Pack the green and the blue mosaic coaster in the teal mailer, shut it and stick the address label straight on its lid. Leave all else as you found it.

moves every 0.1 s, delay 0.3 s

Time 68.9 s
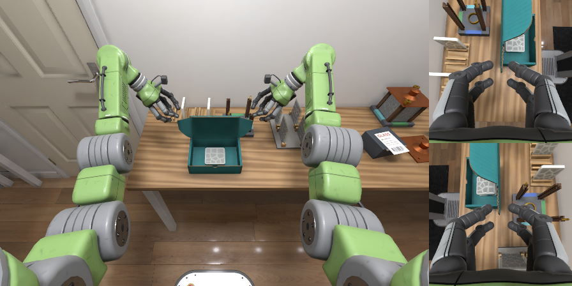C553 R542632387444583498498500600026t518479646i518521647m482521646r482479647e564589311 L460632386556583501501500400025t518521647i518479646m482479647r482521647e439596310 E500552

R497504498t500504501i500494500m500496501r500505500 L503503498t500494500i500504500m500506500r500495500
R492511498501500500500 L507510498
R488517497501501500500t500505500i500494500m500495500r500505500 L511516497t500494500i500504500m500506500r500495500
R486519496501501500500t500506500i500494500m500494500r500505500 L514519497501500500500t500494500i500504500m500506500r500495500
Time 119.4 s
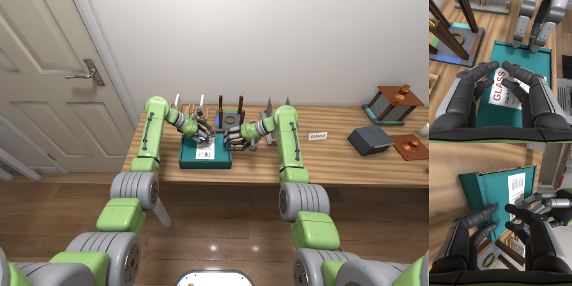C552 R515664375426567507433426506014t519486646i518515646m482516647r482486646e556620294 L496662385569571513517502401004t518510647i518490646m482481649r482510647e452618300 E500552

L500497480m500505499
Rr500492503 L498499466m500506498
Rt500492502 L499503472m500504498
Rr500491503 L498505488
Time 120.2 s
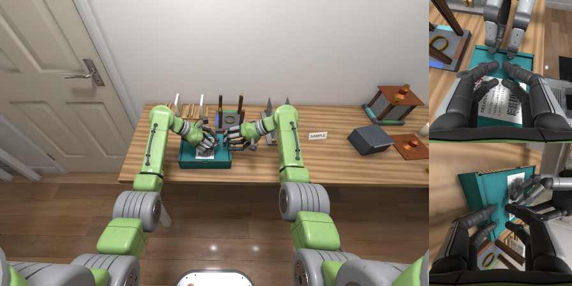C552 R515664375426567507433426506015t519484646i518515646m482516647r482485647e555620294 L499663374570571513517501401004t518510647i518490646m482490646r482510647e454625289 E500552

L474502500
L478501499
L487498499
L496495496m500499501
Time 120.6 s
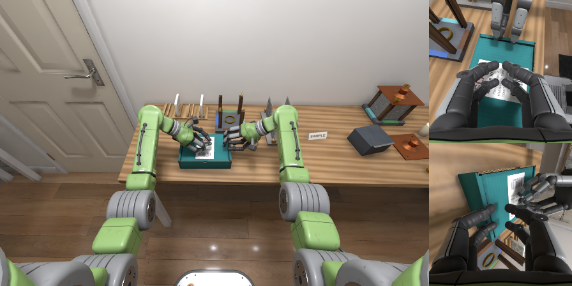C552 R515664375426567507433426506015t518484646i518515646m482516647r482485647e555620294 L489663375570571512517501401004t518510647i518490646m482491646r482510647e450624290 E500552

Rt500492502r500490502 L500495481
L500499467
L500504473
L502506488
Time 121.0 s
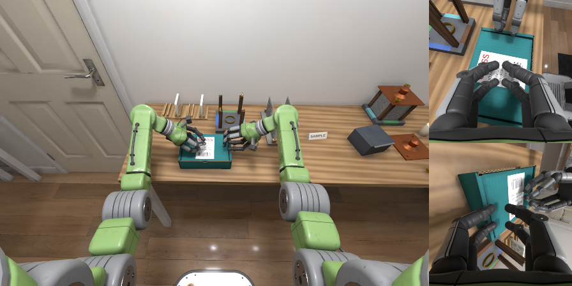C552 R515664375426567507433426506015t518485646i518515646m482516647r482485646e556620293 L485662371569571512517501401004t518510647i518490646m482490647r482510647e449625286 E500552

L509505498
L518502500
L524502499
L527501498m500499500
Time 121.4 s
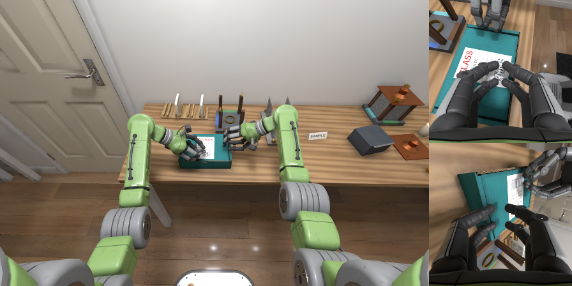C552 R515664375426567507433426506016t518483646i518515646m482516647r482484646e556620294 L487663364569571513517501401004t518510647i518490646m482490647r482510647e450628280 E500552

Rt500493502 L527501498
R501504498 L522501499
R501498498 L513495499
R501492498 L505491499m500498501
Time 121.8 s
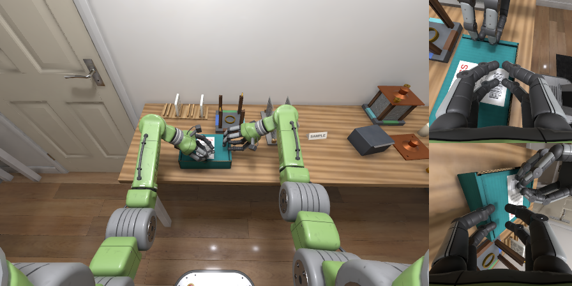C552 R515664375426567507433426506016t518484646i518515646m482516647r482484646e555620294 L497664364569571512517501401004t518510647i518490646m482491646r482510647e453629280 E500552

R501492499t500495502 L501492499m500499500
Rt500501500r500499500
Rt500506499r500506499
Rt500506498r500507498 L499498499
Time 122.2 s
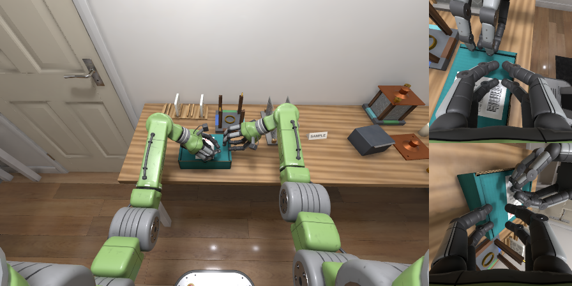C552 R515662374426567507433426506022t518478648i518515646m482516647r482477648e555619293 L501661363569571512517500401004t518510647i518490646m482490647r482510647e454628279 E500552

Rr500506499
R500499499t500502499
R499498498
L499500500
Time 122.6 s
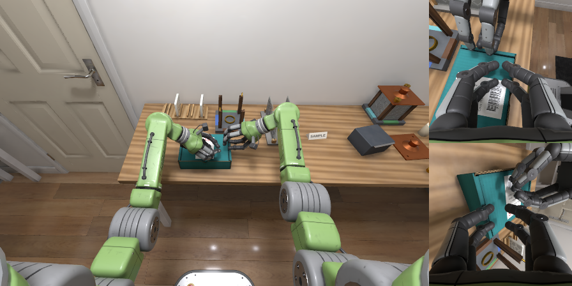C552 R515661375426567507433426506016t518483647i518515646m482516647r482483647e555619293 L500661364569571512517500401004t518510647i518490646m482490646r482510647e454628279 E500552

hold
hold
hold
R504487498t500494500i500506500m500506500r500495500 L493490499t500506500i500494500m500495500r500506500e498500504
R508474497500501500500t500489500i500512500m500511500r500489500 L485479500t500512500i500489500m500489500r500512500e495496505
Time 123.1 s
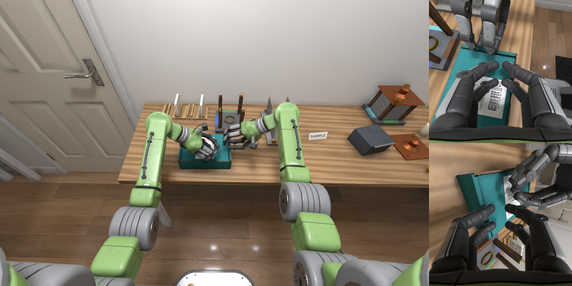C552 R515661374426567507433426506015t518484646i518515646m482516647r482484647e555619293 L500661364569571512517500401004t518510647i518490646m482490646r482510647e454628279 E500552

R514464494500506500500t500485500i500516500m500516500r500484500 L475472502500497500500t500516500i500484500m500484500r500516500e492493507
R519458491500511500500t500484500i500518500m500517500r500483500e506497485 L468469503500495500500t500517500i500482500m500482500r500518500
R523456489500515501500 L461471504500491500500t500517500i500482500m500482500r500518500
R524458488500518501500i500507500 L457474505500487500500i500487500r500513500
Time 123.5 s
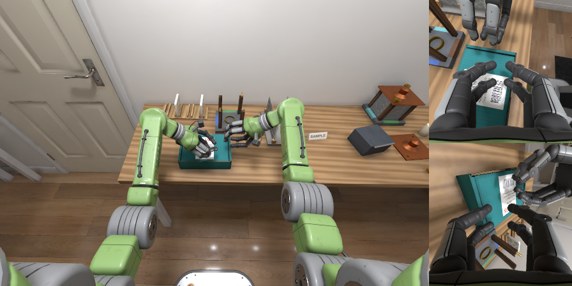C552 R517655374427567508433426507031t518476647i518523647m482523647r482477647e556618292 L496656364569571513517500402019t518518647i518483646m482483646r482517647e453628280 E500552

R521466489499516500500 L456476505500486500500
R515475492499512500500 L456476506500486500500
R508486496500507500500 L457477506500485500500
L459478506500486500500
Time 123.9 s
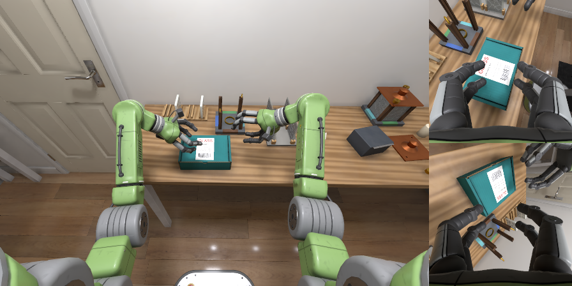C552 R528636370431567527437426525059t518463647i518537647m482537647r482463647e558618281 L476644367566571525535501406058t518537647i518463647m482463646r482537647e446625280 E500552

L465482505500489500500
L474486503500491501500
L486492501
hold
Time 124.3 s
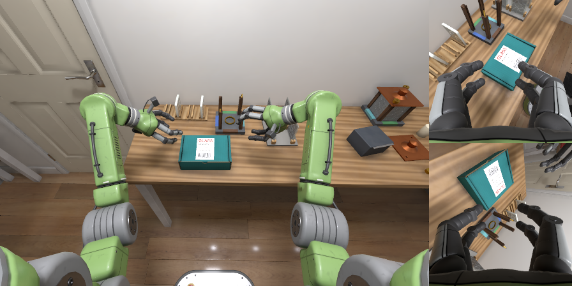C552 R531632369433567532439426529059t518462647i518538647m482537647r482463647e559618278 L460635370561570537552500414060t518538647i518462646m482463646r482538647e442623279 E500552

L500499499500500500500
hold
hold
hold
hold
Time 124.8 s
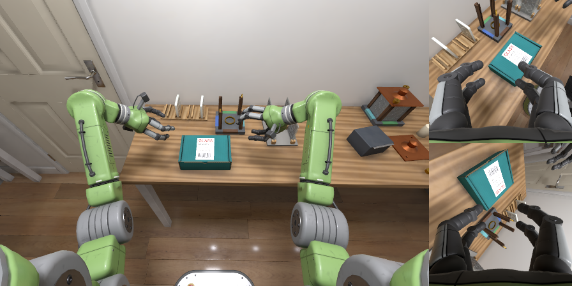C552 R531633369433567531439426528059t518462647i518538647m482537647r482463647e559618278 L454633371558571540557500418060t518538647i518462646m482463646r482538647e440621279 E500552

L501499498
hold
hold
hold
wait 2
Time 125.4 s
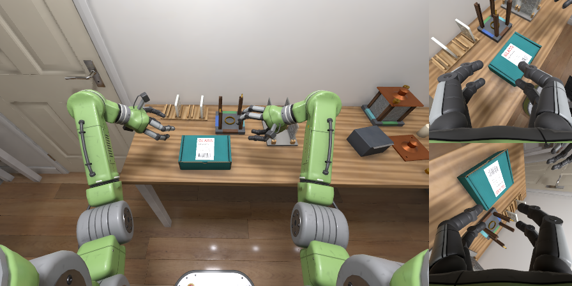C552 R531633369433567531439426528059t518462647i518538647m482537647r482463647e559618278 L455633371558571540557500417060t518538647i518462646m482463646r482538647e440621279 E500552

hold
hold
hold
hold
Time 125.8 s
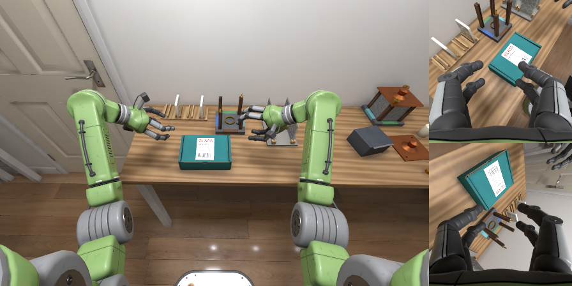C552 R531633369433567531439426528059t518462647i518538647m482537647r482463647e559618278 L455633371558571540556500417060t518538647i518462646m482463646r482538647e440621279 E500552

hold
hold
hold
hold
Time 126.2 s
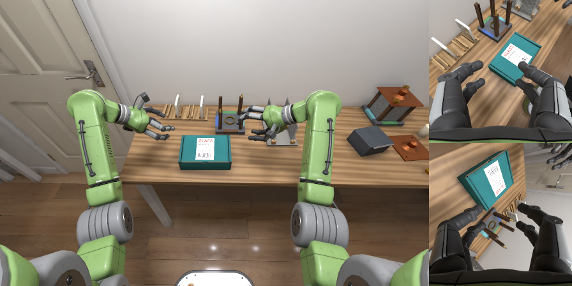C552 R531633369433567531439426528059t518462647i518538647m482537647r482463647e559618278 L455633371558571540556500417060t518538647i518462646m482463646r482538647e440621279 E500552

done
